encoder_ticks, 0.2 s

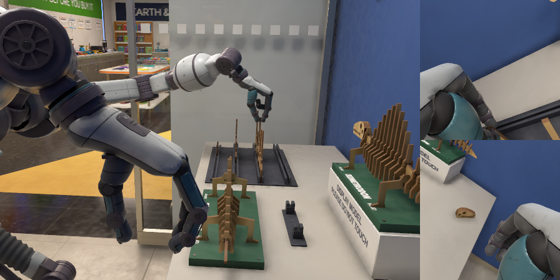R joints 123 87 -63 112 83 -79 24, 652 -519 249, 0 -1 -100, 100 0 0, 50, tips 22 23 153, 30 93 155, 6 94 154. L joints 121 62 -67 94 62 -78 42, 861 438 198, 6 1 -100, -98 -21 -6, 0, tips 22 -46 153, 25 -68 155, 9 -54 83. Torso joints 283. Base. Camera 754 -917 489, -6 96 -28, 100 7 1
3452,3037,1328,3318,2993,1150,2327,50,22,23,153,30,93,155,6,94,154,3424,2755,1280,3117,2751,1166,2523,0,22,-46,153,25,-68,155,9,-54,83,283,0,0,2048

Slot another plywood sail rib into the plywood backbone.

3451,3038,1328,3318,2993,1152,2326,50,22,23,153,30,94,155,6,94,154,3462,2745,1280,3103,2768,1137,2509,0,23,-53,150,26,-61,152,9,-54,80,284,0,0,2048
